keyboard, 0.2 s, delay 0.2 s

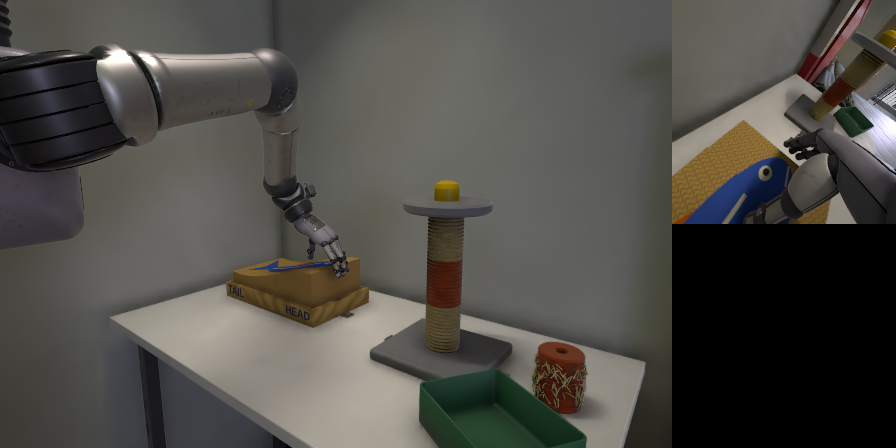R -22 241 880, 8 95 31, 76 14 -63, 81, tips 12 -10 103, 18 89 104, 3 90 105, -11 90 103. Base. Camera 1090, 0 17 98, 100 1 0

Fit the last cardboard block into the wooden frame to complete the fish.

> a6 r31 s8
